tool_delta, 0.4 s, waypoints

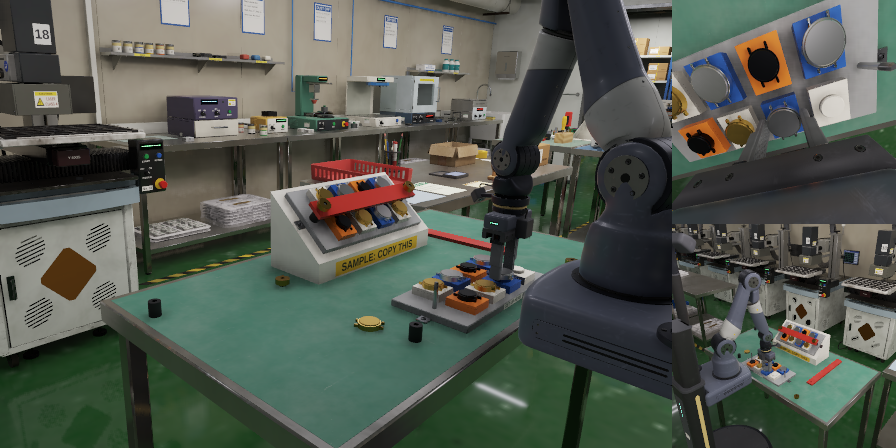R 341 354 973, 0 100 0, 69 0 72, 45. Base. Camera 404, 1 27 96, 100 -3 0

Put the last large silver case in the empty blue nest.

R500500507500500500489 B500500500
